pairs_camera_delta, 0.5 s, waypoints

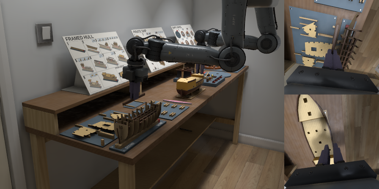R 342 -135 1642, 0 96 28, 86 14 -49, 16. L -32 6 1153, -4 95 31, 86 19 -48, 5. Base. Camera 1277, -1 -96 -28

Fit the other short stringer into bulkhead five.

R: position x=+0 y=+0 z=+0 rotation rx=+0.1 ry=+0.0 rz=+0.0 | L: position x=+3 y=+27 z=-39 rotation rx=-0.9 ry=+0.8 rz=-1.3 grip=-5 | base forward=+0 left=+0 turn_left=+0.0
